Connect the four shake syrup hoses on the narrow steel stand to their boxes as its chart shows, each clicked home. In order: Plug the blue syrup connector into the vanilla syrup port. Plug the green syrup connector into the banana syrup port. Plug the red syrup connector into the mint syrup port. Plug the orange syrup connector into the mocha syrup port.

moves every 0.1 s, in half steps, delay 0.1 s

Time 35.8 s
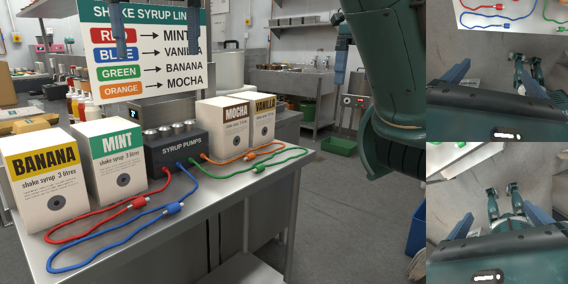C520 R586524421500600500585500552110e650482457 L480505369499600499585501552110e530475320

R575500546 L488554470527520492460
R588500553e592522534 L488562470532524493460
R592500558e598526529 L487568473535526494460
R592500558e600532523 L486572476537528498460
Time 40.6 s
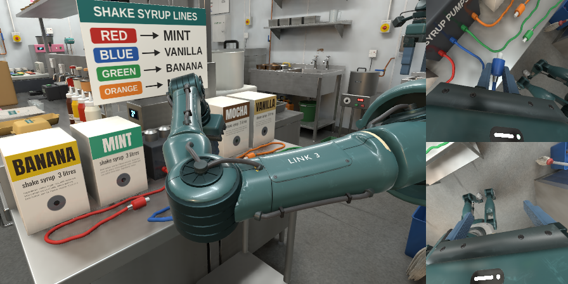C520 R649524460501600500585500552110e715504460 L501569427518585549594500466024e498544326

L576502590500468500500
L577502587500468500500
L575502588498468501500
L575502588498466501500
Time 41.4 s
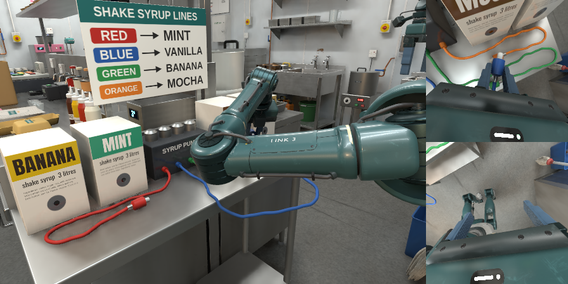C520 R649524460501600500585500552110e715504460 L534569466492585552599500514024e503550371

L573504587501468502500
L573508587501466502500
L568520587501464502500
L561536586500462500500
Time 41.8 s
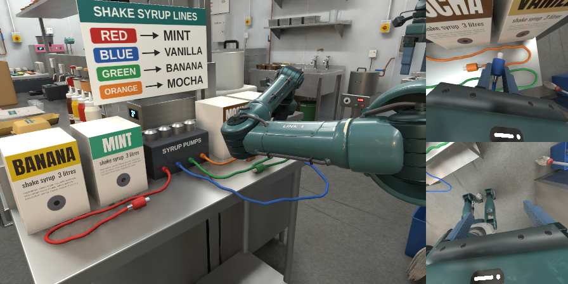C520 R649524460501600500585500552110e715504460 L550570484479585549593501538024e517548395

L547552580500462500500
L535562569500464500500
L523560553501472502500
L511548537501480502500
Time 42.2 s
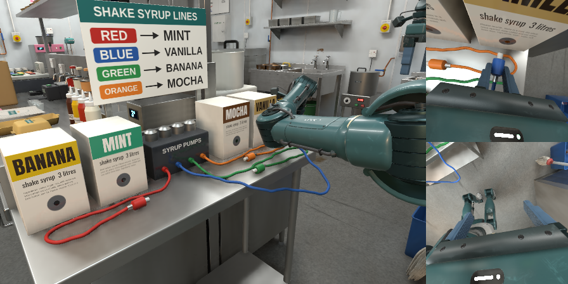C520 R649524460501600500585500552110e715504460 L559580499468585542581501559024e539548412

L502528519502490499500
L498512505501496497500
hold
hold
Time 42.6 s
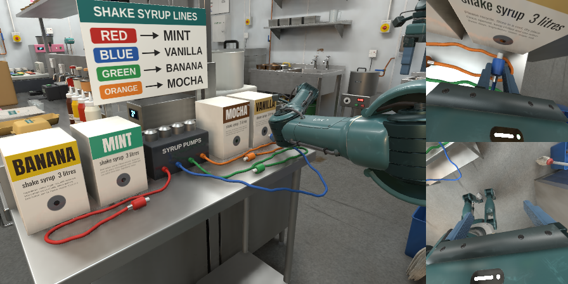C520 R649524460501600500585500552110e715504460 L561586504464585540575500567024e547550415

hold
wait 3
L500486500
L499474498e495480503
L499480498
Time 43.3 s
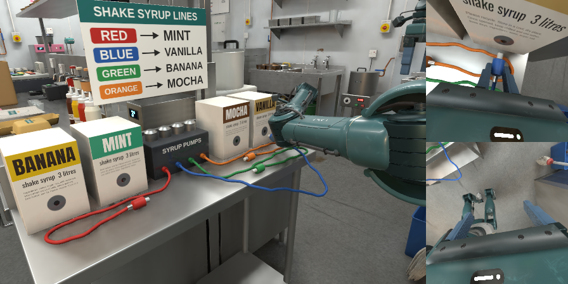C520 R649524460501600500585500552110e715504460 L560585504464585539575500567024e547549415

hold
hold
hold
hold
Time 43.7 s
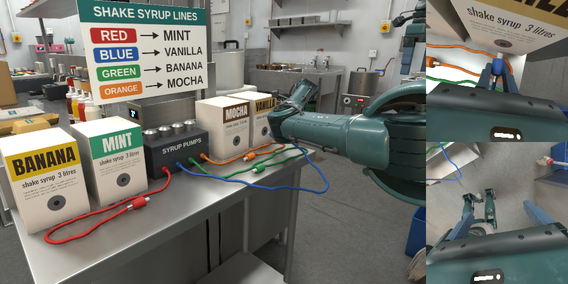C520 R649524460501600500585500552110e715504460 L560583504464585539575500567024e546547415

L503498501
hold
hold
hold
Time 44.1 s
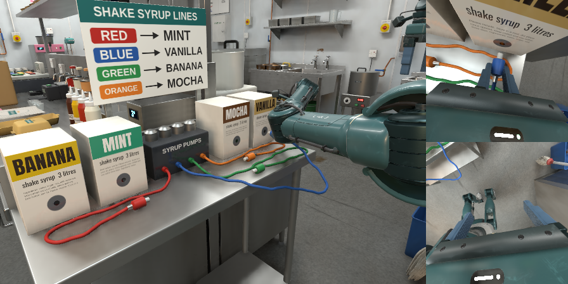C520 R649524460501600500585500552110e715504460 L561583504464585539575500567024e547547415

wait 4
L494500505500498500500
L488498512502498499500
L487498515
L488498512
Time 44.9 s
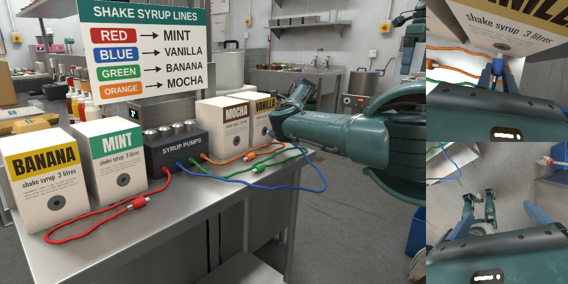C520 R649524460501600500585500552110e715504460 L559583506464585540574500567024e547547415

L491500509
L495500507
L496500506
L496498506
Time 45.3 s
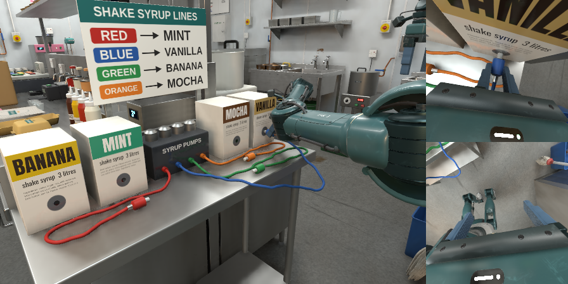C520 R649524460501600500585500552110e715504460 L557583507464585540574500567024e548546416

L491498509
L486500513
L483500519
L481500520
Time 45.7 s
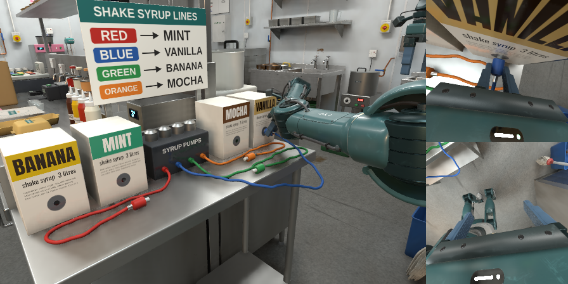C520 R649524460501600500585500552110e715504460 L556583509465585539574500567024e550545417

L482500518504500503500
L485500514
L495500503
L502500495
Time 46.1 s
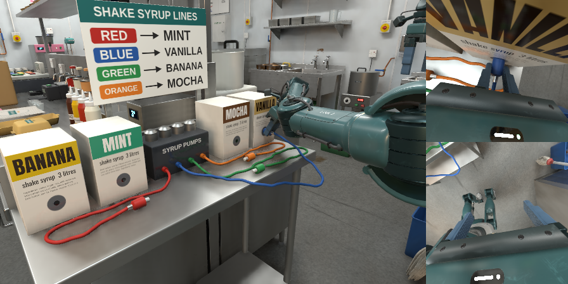C520 R649524460500600500585500552110e715504460 L555583510465585539574500567024e552544417

hold
hold
hold
hold
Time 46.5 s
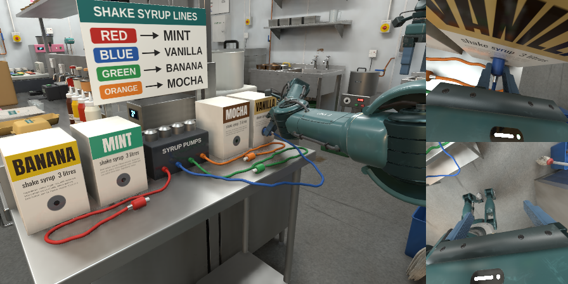C520 R649524460501600500585500552110e715504460 L555583510464584540574500567024e550545417

L503500496500498500516
L501500497
hold
hold
L500500500
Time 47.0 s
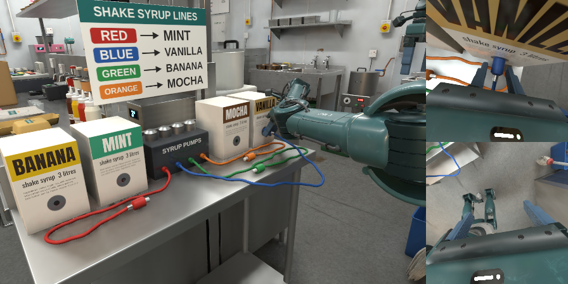C520 R649524460501600500585500552110e715504460 L555583510464584540574500567040e550545417

hold
hold
hold
L512474488497498499497
L519448471497492499500
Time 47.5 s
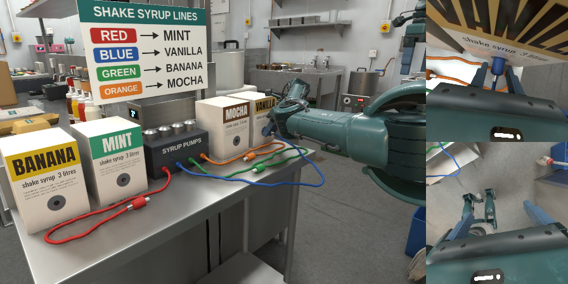C520 R649524460501600500585500552110e715504460 L555582510464584540574500568040e550545417

L513438447499472498500
L498448430498452496500
L483468424497442495500e479492492
L474490424497436495500e478498491
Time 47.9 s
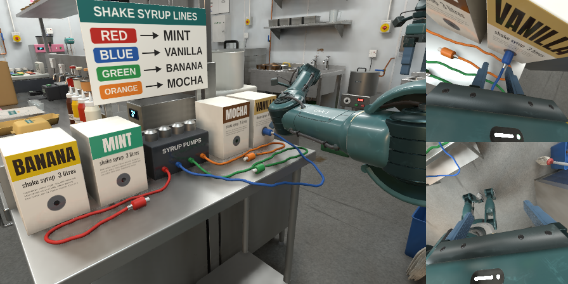C520 R649524460501600500585500552110e715504460 L557570498457585530555498583037e547542416

L469506422497434495500
L469516422497434495500e472508487
L469522422497434493500e458484482
L469524422497432493500e452466479
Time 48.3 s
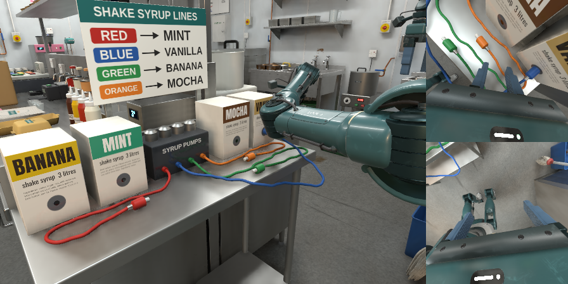C520 R649524460501600500585500552110e715504460 L552571483453587511517496598037e541543413

L469528422497432493500e449462473
L471530421497432495500e451468472
L474530422497434493500e452482470
L476528427497438493500e457498470
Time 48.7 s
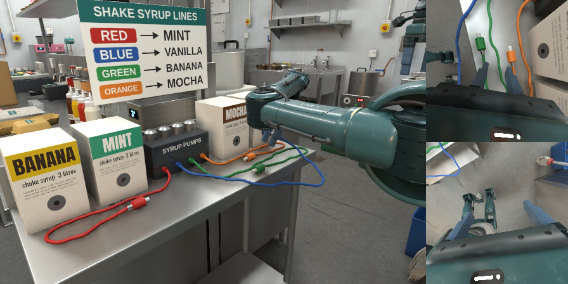C520 R649525460501600500585500552110e715504460 L545578465458590486464497593037e531536408

L480524441497448495500e462500472
L486520456498460496500e472496478
L493508477499478498500
L498502492
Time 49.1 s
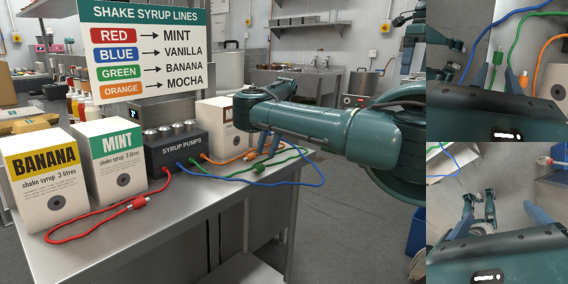C520 R649524460501600500585500552110e715504460 L541583454468591474436500577037e523535402

hold
hold
hold
hold
L491526495e494496496
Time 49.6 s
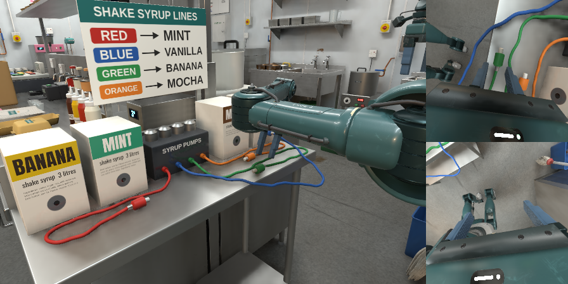C520 R649524460501600500585500552110e715504460 L541583453469591473434500575037e522535401

Re500500500 L481550489e489492490
L478554486e488492488
L484544490e489504492
L493524495e494506496
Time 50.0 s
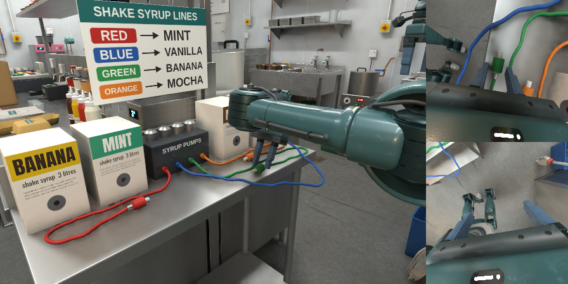C520 R649524460501600500585500552110e715504460 L537592451469591473434500575037e520534400

hold
L499506498
hold
L499504498497500499463
hold
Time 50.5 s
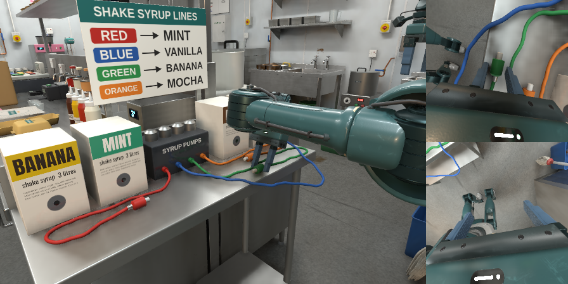C520 R649524460500600500585500552110e715504460 L537594451469591474434499575037e519535399

hold
hold
hold
hold
L500476500500502500500e502468499
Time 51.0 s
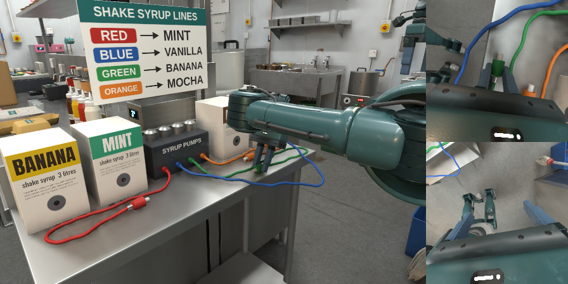C520 R649524460501600500585500552110e715504460 L537594451469591472434501575024e520535399

Re502500499 L497446499500506500500e501438497
L487416495500512500500e498414486
L472406487501518497500e493400472
L449418471501526497500e477414447
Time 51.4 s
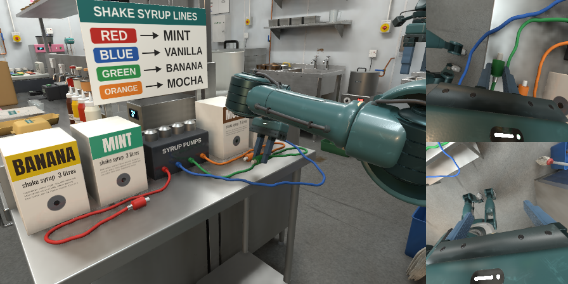C520 R649524460500600500585500552110e715504460 L535584451468591474438500578024e520523398

L427434455501532497500e457442425
L412458442501536497500e445470409
L405476437500536500500e444488401
L406490434500534500500e449500398
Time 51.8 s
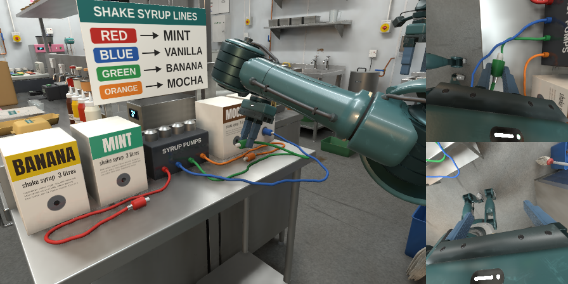C520 R649524460500600500585500552110e715504460 L521570442464591482457501590024e511510383

L406494434500532500500
L405500432500532500500
L406500434502532499500
L406502434502532499500
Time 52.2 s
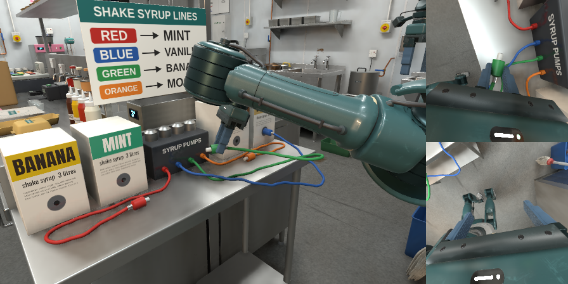C520 R649524460500600500585500552110e715504460 L501568428460591491481501598024e501512360

L406500434502532499500
L406500434500532500500
L406500434501532502500
L406500434503532501500
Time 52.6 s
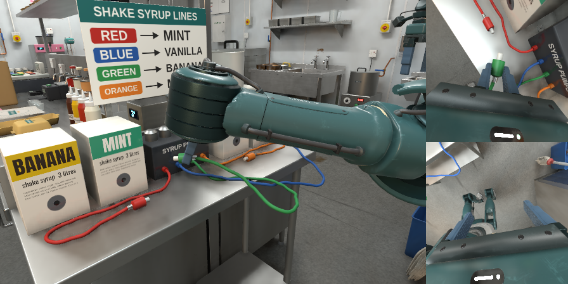C520 R649524460500600500585500552110e715504460 L480568413460592501505501600024e498519337

L406500434502532499500
L407500436502532499500
L407500436501532502500
L407502436501532502500
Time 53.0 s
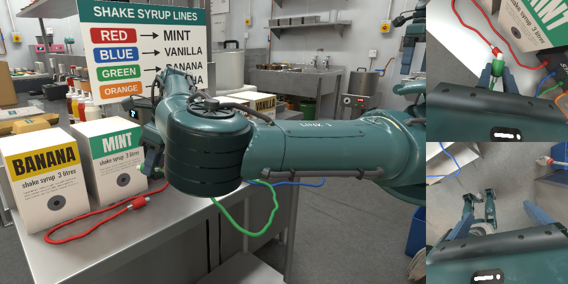C520 R649524460500600500585500552110e715504460 L460568399462592511528500596024e500527320

L407508436501534502500
L407518440501536502500
L406530447501536502500
L411546458501536502500e495494518
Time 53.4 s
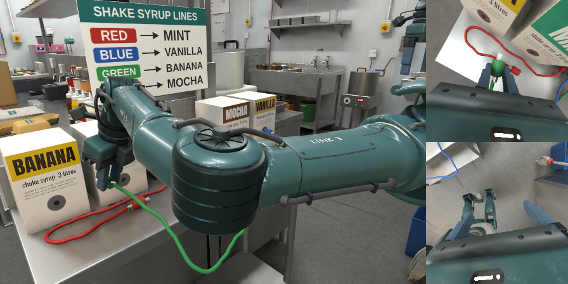C520 R649524460500600500585500552110e715504460 L440570386466592520551500586024e502531313

L421554469501534502500
L439548483502528504500
L458542491499520503500
L479524499499512503500
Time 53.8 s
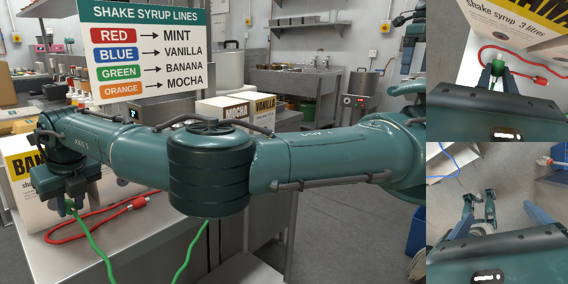C520 R649524460500600500585500552110e715504460 L425580379471592528569500573024e500530319

hold
hold
hold
hold
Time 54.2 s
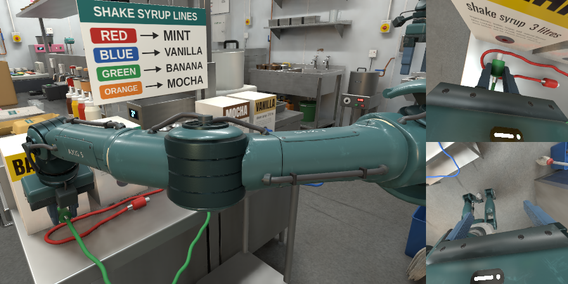C520 R649524460501600500585500552110e715504460 L421584379472591530574500567024e499530321

L500500500
hold
hold
hold
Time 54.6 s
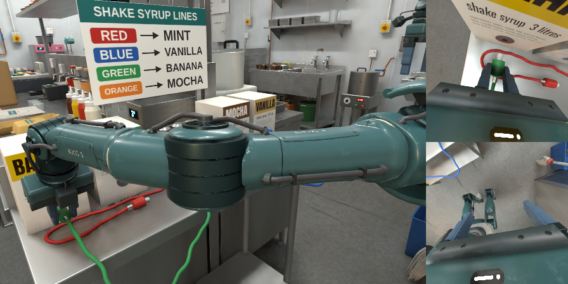C520 R649524460501600500585500552110e715504460 L421584379472591530574500567024e499530321

L496498506
L493496514
L490498516
L487500515500502500500
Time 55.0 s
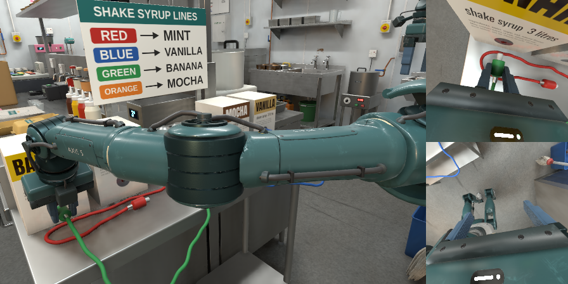C520 R649524460501600500585500552110e715504460 L420584380473591530574500567024e499530323

L486500513
L487498511500500500500
L493498508
L494500505
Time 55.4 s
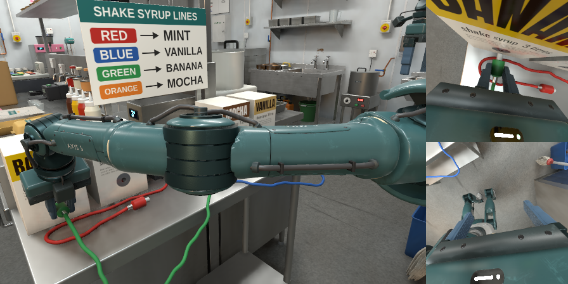C520 R649524460501600500585500552110e715504460 L418584383473591530575500567024e498530329

L495500504
L494500505
L491500509
L485500514
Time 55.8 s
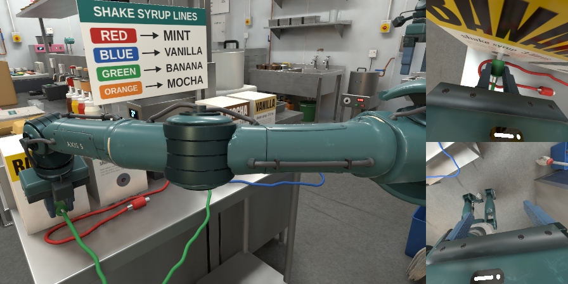C520 R649524460501600500585500552110e715504460 L416584384473592530574500567024e497530331

L482498518
L480498518
L482500518
hold
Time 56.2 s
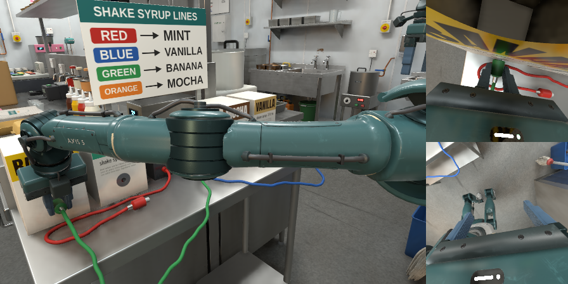C520 R649524460500600500585500552110e715504460 L415584386475592529575499566024e496530338

L495500503
L503500496
L505500496
hold
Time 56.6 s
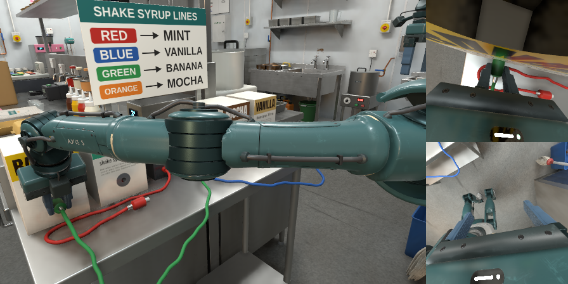C520 R649524460501600500585500552110e715504459 L414584387474592530575500567024e496530336

hold
L502500499500500500516
hold
hold
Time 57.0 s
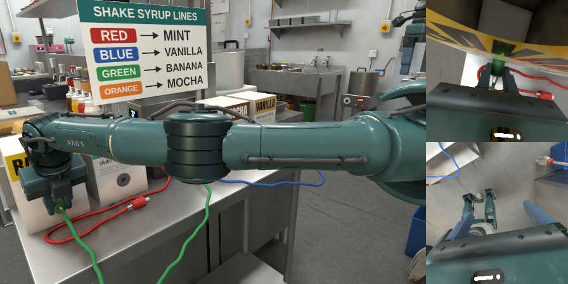C520 R649524460501600500585500552110e715504460 L415584387473591530574500567028e497530335

hold
hold
hold
hold
L507472492500504500497
